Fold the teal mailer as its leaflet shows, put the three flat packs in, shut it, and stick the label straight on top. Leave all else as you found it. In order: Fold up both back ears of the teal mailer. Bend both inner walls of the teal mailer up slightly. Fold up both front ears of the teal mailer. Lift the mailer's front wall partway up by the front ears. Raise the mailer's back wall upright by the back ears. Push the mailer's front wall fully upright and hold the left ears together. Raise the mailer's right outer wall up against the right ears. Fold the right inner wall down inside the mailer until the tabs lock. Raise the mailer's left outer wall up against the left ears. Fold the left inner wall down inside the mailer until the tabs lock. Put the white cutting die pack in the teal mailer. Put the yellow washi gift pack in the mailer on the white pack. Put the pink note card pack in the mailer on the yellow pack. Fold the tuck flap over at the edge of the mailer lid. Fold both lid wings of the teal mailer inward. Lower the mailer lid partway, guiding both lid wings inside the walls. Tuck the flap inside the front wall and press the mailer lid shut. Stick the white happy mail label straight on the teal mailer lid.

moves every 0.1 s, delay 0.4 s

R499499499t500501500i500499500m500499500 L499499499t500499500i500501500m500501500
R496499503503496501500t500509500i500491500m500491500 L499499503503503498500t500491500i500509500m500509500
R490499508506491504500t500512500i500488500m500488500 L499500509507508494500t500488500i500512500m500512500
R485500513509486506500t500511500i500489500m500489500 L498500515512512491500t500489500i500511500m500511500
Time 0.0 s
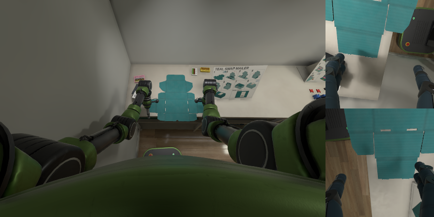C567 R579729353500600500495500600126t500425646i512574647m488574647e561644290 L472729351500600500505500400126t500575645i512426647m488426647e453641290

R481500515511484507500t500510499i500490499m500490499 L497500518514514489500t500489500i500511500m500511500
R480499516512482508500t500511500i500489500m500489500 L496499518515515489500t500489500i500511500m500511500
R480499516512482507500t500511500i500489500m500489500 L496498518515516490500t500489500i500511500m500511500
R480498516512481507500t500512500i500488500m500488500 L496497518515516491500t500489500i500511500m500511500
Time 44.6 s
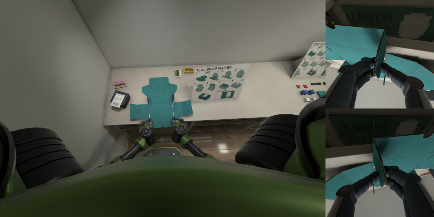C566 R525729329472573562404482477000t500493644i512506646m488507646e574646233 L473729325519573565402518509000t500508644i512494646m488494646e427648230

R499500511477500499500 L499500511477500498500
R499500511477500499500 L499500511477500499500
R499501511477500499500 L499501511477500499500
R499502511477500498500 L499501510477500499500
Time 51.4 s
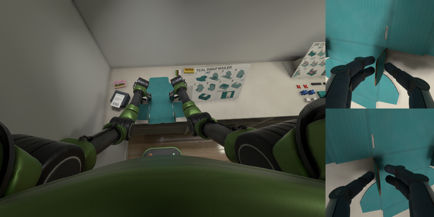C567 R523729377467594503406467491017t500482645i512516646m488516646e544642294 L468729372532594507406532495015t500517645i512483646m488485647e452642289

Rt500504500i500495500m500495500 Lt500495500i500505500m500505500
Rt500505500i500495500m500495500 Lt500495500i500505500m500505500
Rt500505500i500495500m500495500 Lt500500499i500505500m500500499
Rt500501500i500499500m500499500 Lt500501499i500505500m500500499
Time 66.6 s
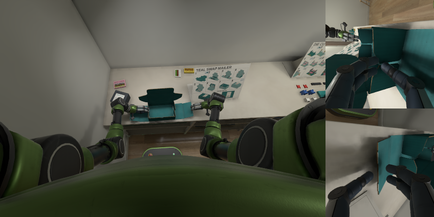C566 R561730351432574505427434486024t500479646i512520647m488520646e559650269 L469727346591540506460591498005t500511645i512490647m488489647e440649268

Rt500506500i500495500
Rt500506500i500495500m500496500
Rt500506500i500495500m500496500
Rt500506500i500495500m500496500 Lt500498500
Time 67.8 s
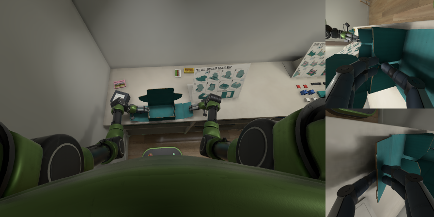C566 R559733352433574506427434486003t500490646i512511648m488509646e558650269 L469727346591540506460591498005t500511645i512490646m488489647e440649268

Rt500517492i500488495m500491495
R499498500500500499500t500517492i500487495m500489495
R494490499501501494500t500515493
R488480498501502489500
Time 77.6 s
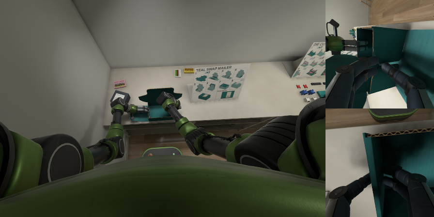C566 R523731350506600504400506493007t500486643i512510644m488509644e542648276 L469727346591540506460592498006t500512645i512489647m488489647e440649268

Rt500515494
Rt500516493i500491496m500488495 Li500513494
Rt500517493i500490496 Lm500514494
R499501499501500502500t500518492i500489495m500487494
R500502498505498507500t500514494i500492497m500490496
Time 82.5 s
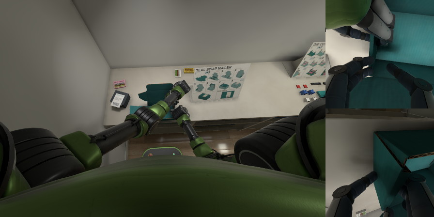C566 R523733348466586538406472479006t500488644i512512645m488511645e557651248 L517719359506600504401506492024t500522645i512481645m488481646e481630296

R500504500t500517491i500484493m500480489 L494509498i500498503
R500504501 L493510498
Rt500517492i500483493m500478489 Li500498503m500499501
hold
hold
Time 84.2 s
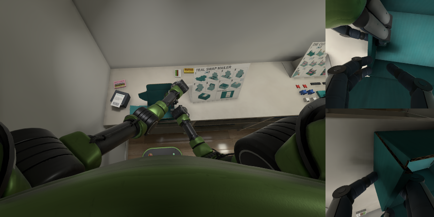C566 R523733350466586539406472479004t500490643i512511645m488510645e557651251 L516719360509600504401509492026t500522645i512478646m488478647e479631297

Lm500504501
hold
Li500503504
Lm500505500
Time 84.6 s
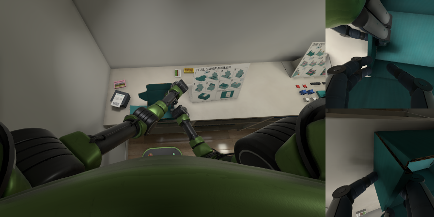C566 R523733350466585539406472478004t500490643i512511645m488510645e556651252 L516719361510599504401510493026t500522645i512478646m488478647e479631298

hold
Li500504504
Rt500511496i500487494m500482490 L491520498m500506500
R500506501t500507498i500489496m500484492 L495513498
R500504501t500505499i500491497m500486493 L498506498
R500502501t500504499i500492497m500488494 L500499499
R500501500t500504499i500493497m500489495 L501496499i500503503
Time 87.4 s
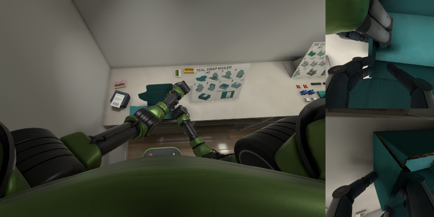C566 R523733348466586538406472479006t500488644i512511646m488511645e557651248 L517719358506600504400507493024t500522645i512480645m488480646e480632294

L492515495i500498503
L492516495
Lm500499501
hold
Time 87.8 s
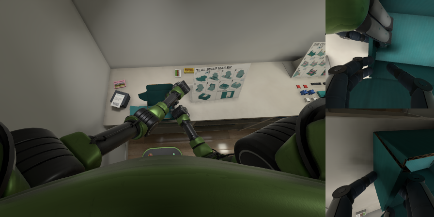C566 R523733348466586538406472479007t500487644i512511645m488510645e557651249 L516719358507600504401507493024t500522645i512480646m488480646e480632294

Li500499504
hold
hold
L492519494m500500501
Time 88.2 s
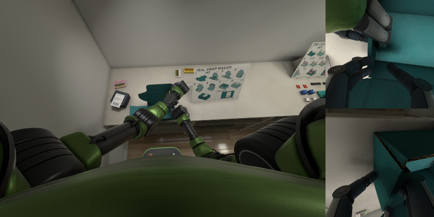C566 R523733349466586538406472479007t500487645i512511645m488511645e557651250 L516719359508600504401508493025t500522645i512479646m488479646e479632295

L490522494
L490523494
hold
hold
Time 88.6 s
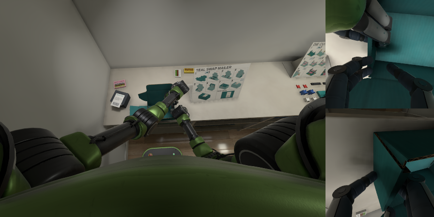C566 R523733349466586538406472479007t500487645i512511645m488511645e557651250 L516719359508600504401509493025t500522645i512479646m488479646e479632295

Lm500501501
hold
Li500500505
hold
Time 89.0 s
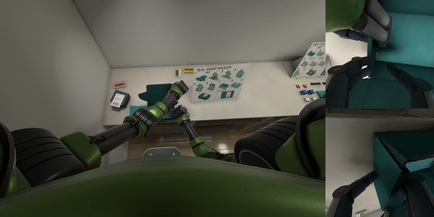C566 R523733350466586538406472479007t500487645i512511645m488510646e557651250 L516719360510599504401510493025t500522645i512479646m488479646e479632295

hold
R500502499 L490524494
R500503497499501500500 L489525494
R500504496 Li500500505
R501505495499501500500 Lm500502501
R499501502500500500500t500505498i500496499 L499501502500500500500t500501501i500499506m500500502
Lt500501500
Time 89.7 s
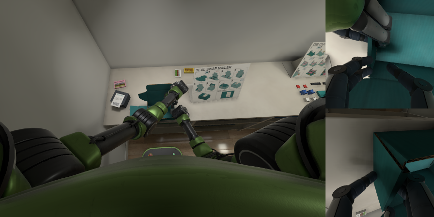C566 R523733349466586538406472479007t500487645i512511645m488510646e557651250 L516719360510599504401510494025t500522645i512479646m488479646e478632295

hold
Lm500500499
R500500502 Li500497501
hold
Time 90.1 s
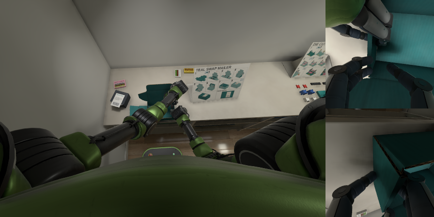C566 R523733349466586539406472479007t500487645i512511645m488510645e557651250 L516719359512599503401512494025t500522646i512480648m488479648e477633294

Li500496499
L496501497501499503500t500499500i500498499m500501499
L492494493502499506500
L480488489503499506500i500500499
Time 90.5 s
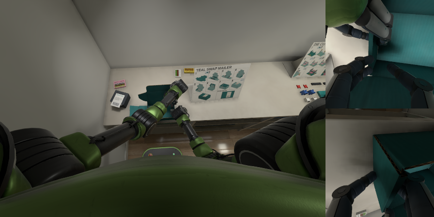C566 R523733348466586538406472479007t500486645i512510645m488510645e557651249 L516718359512599503401512494025t500522645i512480650m488480647e478633294

L461486486504499502500
L442487484505500497500i500502498
L430490483505500494500
L425491483505501492500
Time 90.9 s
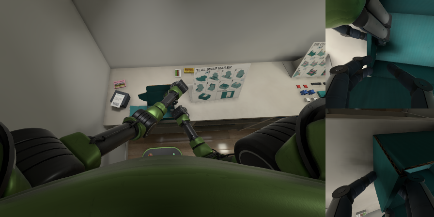C567 R523733348466586538406472479007t500487645i512510645m488510645e557651248 L515718358508600504401508493025t500522645i512478649m488480646e477635291

L424493483505501489500
L424495483505501486500
L425496483504502483500
L425497483504502482500
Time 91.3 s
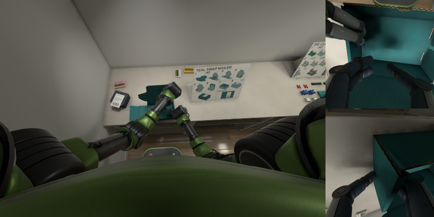C566 R523733348466586538406472479007t500486645i512510645m488510645e557651248 L497714354511599509401511493024t500522645i512480647m488481646e460646276

L425498483504503481500
L425499482504502481500
L425501483504502480500
Ri500498500 L428508484504502481500
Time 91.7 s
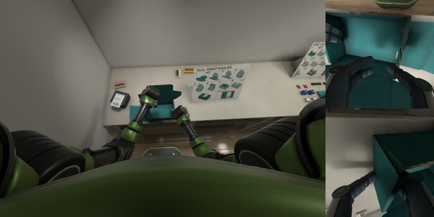C566 R523733348466586538406472479007t500486645i512510645m488510645e557651248 L474712349527595513404528496024t500522645i512480646m488481646e447651259

L432520487503502483500
L439532490502502486500
L449538493502502488500
L463534495502501492500
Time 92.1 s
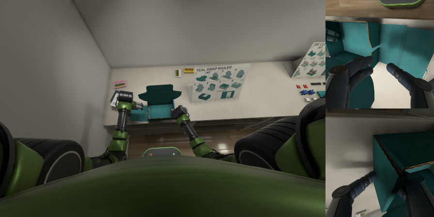C566 R523733348466586538406472479007t500486645i512510645m488510645e557651248 L453712345546588515411546499024t500522645i512480646m488481646e444651250

L478522496
hold
L497503498500500500500
hold
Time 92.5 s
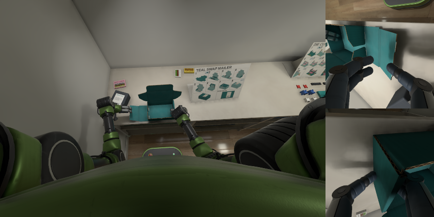C566 R523733348466586538406472479007t500486645i512511646m488510645e557651248 L431722341563576516422563503024t500522645i512480646m488481646e442651254

hold
L508505503
L516510505499500499500
L523515507499501499500
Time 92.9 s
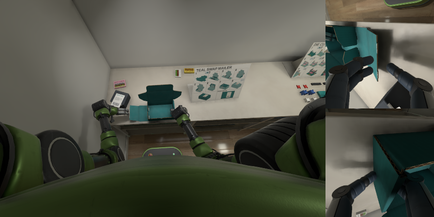C566 R523733348466586538406472479007t500486645i512511646m488510645e557651248 L428726341565575516424565504024t500522645i512480646m488481646e441651255

L524515508
L517511506500501499500
hold
Ri500497499 L504502500
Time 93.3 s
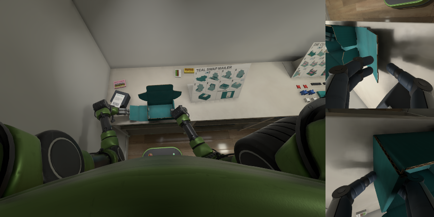C566 R523733348466586538406472479007t500486645i512511646m488510645e558651248 L430728342565574516424565503024t500522645i512480646m488481646e441651257

Lt500496500i500504500m500503500
Li500505500m500504500
Lt500496500
Lt500496500i500505500m500504500
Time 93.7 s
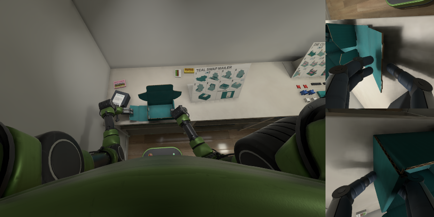C566 R523733348466586538406472479007t500487645i512511646m488510645e557651248 L435731344566574515425566504024t500522645i512480646m488481646e441651258

Lt500496500i500505500m500504500
Lt500496500i500505500
Lt500496500i500505500m500504500
Lt500496500i500505500m500504500
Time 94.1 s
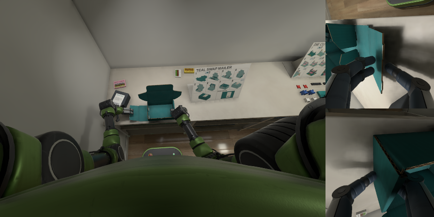C566 R523733348466586538406472479007t500486645i512510646m488510645e557651248 L436731344566574515425566504016t500518645i512484647m488484646e441651258

Lt500496500i500505500m500504500
Lt500501500i500500499m500504500
Lt500501500i500500499m500504500
Lm500504500
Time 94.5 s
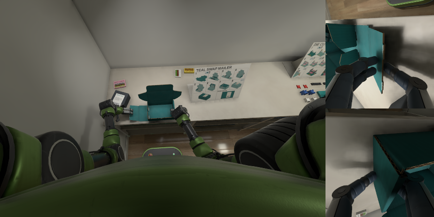C566 R523733348466586538406472479007t500486645i512510646m488510645e557651248 L436731344566574515425566504007t500513645i512490647m488488646e441651258

Lt500499500m500499500
Lt500493497i500505498m500503498
Lt500487494i500510496m500507496
Lt500484492i500513494m500510495
L501497499500499501500t500487494
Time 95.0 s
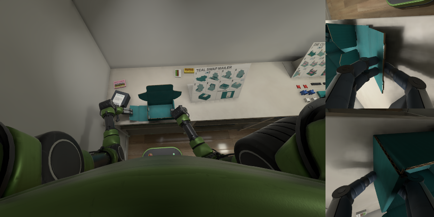C566 R523733348466586538406472479007t500487645i512510646m488510645e557651248 L436731344566574515425566504004t500513646i512490646m488493646e441651258

L508488500499499507500
L515477500499498514500
L523468501499497520500
L528464501499497523500i500512495m500509496
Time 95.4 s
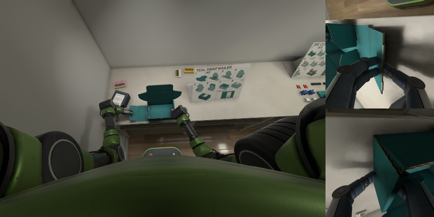C566 R523733348466586538406472479007t500487645i512510646m488510645e557651248 L436731344566574515425566504000t500509644i512491646m488494645e441651258

L532464501499497524500
L536467502498497524500
L539470503498497524500
L541473503498496523500
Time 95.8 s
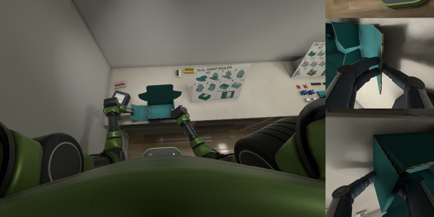C566 R523733348466586538406472479007t500486645i512510646m488510645e558651248 L441723344551585515414551501000t500509644i512492645m488494645e444651252

L542477503499497523500t500490496m500511495
L544480503499497523500
L545486502499497521500
L546490502499497519500
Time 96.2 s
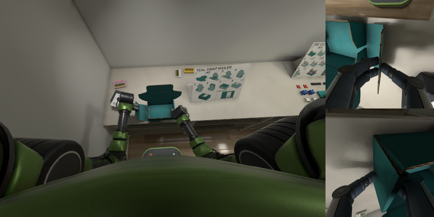C566 R523733348466586538406472479007t500486645i512510646m488510645e557651249 L452714345525596514404526497000t500508643i512493645m488494645e445651252

L544494502499498516500
L538497502499498512500i500509496m500513494
L517499501499499503500
L493499499500501494500
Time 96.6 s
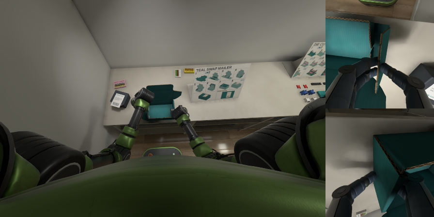C566 R523733348466586538406472479007t500486645i512510646m488510645e557651248 L464709346503599514400504493000t500508643i512494645m488493646e447651258

L473500497500502486500
L463501496501502482500m500514492
L460504496501502481500
L461506496502503481500
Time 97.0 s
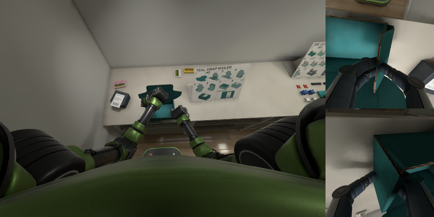C566 R523733348466586538406472479007t500487645i512510646m488510645e557651248 L473707346493599513401494492000t500508643i512494646m488492646e452649265

L464508496502503482500
L467508496503502484500
L477505497502501489500t500491497i500510495m500513494
hold
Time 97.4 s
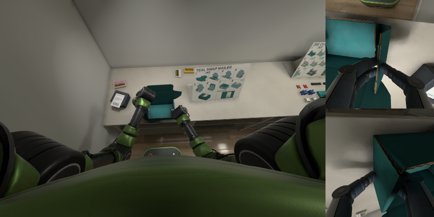C566 R523733348466586538406472479007t500486645i512510646m488510645e557651248 L462708346513598514401514495000t500508643i512493646m488493646e447651257

hold
L499500499
hold
hold
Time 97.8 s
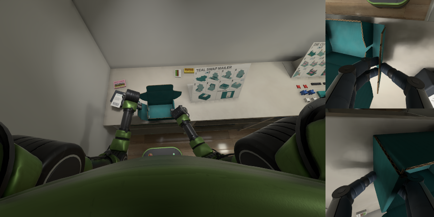C566 R523733348466586538406472479007t500486645i512510646m488510645e557651248 L454710345527595515404528497000t500509644i512493646m488494645e445651252

Lt500495498i500505498m500506497
Lt500499500i500501500m500501500
Ri500496498 Lt500502500i500498500m500498500
Lt500503500i500497500m500497500
Lt500504500i500496500m500496500
Lt500507500i500493500m500493500
Li500493500m500493500
Lt500505501m500494501
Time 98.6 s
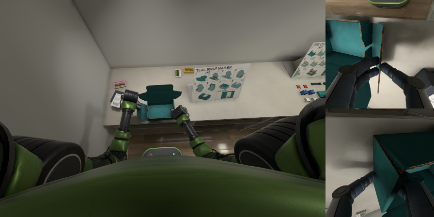C566 R523733348466586538406472479007t500486645i512510646m488510645e557651248 L453710345527595515404528497001t500510644i512492646m488492646e445651251

hold
hold
L497493499500501497500t500510500i500490500m500490500
L491482499500501492500t500511500i500488500m500488500
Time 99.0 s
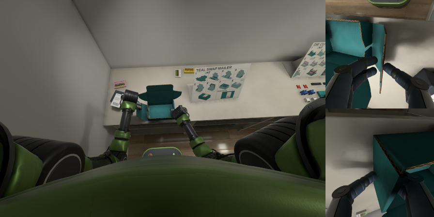C566 R523733348466586538406472479007t500486645i512510646m488510645e557651248 L453711345527595515404528497014t500517644i512485646m488486646e444651251

L483477499501502487500t500510500m500490500
L478481499501503482500
L474492499502503479500t500501500
L471502499502503478500
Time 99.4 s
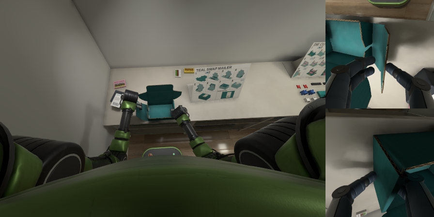C566 R523733348466586538406472479007t500486645i512510646m488510645e557651248 L453710345529595515405530497026t500523645i512480646m488480647e444651251

L470510499502503477500
L471515499502503477500
L473520499502503476500
L476525499502503476500
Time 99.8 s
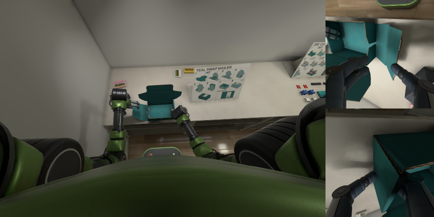C566 R523733348466586538406472479007t500486645i512510646m488510645e557651248 L447704345547587515412548500040t500530645i512472646m488472647e444651251

L481529499502503479500
L489533498502502485500
L502531499502501491500
L518525500501500496500
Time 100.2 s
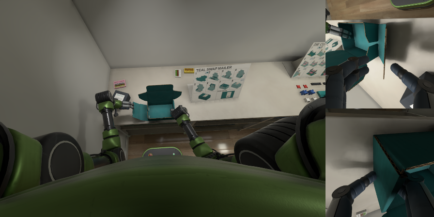C566 R523733348466586538406472479007t500486645i512510646m488510645e557651248 L438709345569571514428569504040t500530645i512472646m488472647e441651257

L531514501
L540505501
L544498502
L545494502i500500501
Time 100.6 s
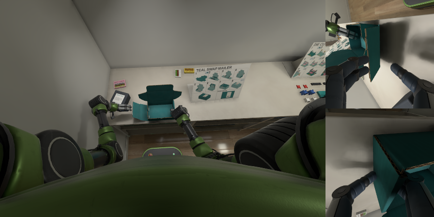C566 R523733348466586538406472479007t500486645i512510646m488509645e558651248 L436719345581557513441581507040t500530645i512472646m488472647e438650261

L544493502500500501500
L543494502500500502500m500502500
L540497501500499504500t500498500i500501500
L537499500500499505500t500494499i500505499m500505499
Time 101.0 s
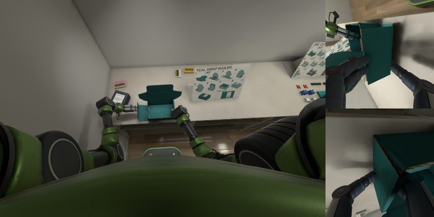C566 R523733348466586539406472479007t500486645i512510645m488509645e557651248 L446721346581557513442581507041t500530645i512472646m488471647e440651260

L535501498500499507500t500490497i500508498m500507498
L533502497500499508500t500501500i500502500m500500499
L528502498499499511500t500503501i500501500m500498500
L520500499498498515500t500505502m500497501
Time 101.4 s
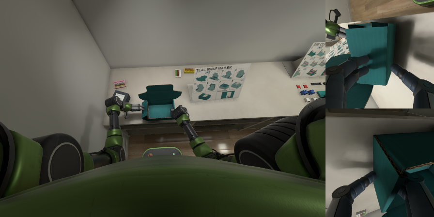C566 R523733348466586538406472479007t500486645i512510645m488509645e557651248 L461720347579559514440579507040t500529645i512471647m488472647e443651255

L513499501497497520500m500499501
L509499502496497522500t500498500i500502500m500501500
L508500502496497524500t500494498i500503499m500504499
L507502502496498524500
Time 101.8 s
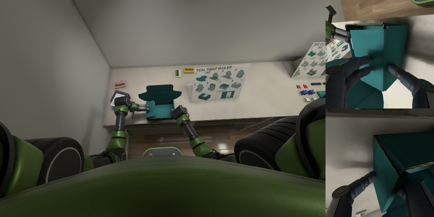C566 R523733348466586538406472479007t500486645i512510645m488509645e557651248 L470720346573567514432573505036t500527645i512473646m488474646e444651253

L507503501496498524500i500503500
L507504500496498524500
L507505500496497524500
L507508500496498524500
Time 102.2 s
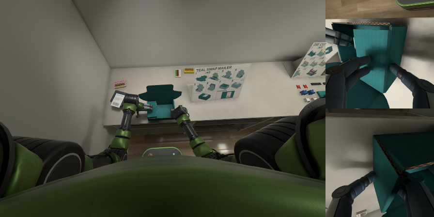C566 R523733348466586538406472479007t500486645i512510645m488509645e557651249 L473721347554583513416554500035t500527645i512475646m488476646e445651256

Ri500498499 L507510500495498524500
L506513499495498524500t500496500
L505515499495499524500t500495500
L503517499496499522500t500494499i500501500m500501500
